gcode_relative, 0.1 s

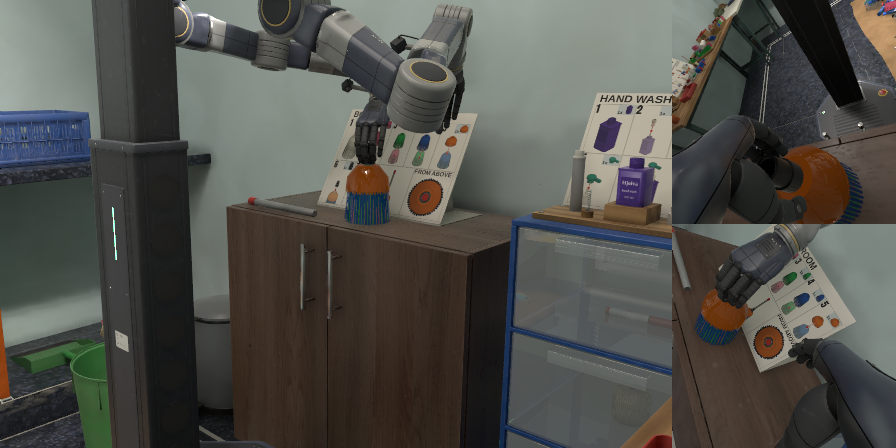R 431 -277 245, 0 0 -100, 77 63 0, 96, tips 15 -22 118, 21 115 118, 4 116 120, -12 116 116, -28 110 98. L 486 -34 164, 1 1 -100, 93 37 1, 51, tips 16 -14 124, 18 -81 125, 3 -80 125, -13 -75 122, -29 -79 110. Base. Camera -756 -1115 344, 71 68 -21, 69 -72 0

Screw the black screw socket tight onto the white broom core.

T2 G91 G1 X0.0 Y0.0 Z0.0 A-0.1 B0.0 C11.4 S53.5
T2 M100 (thumb) -0.8 -0.2 1.1
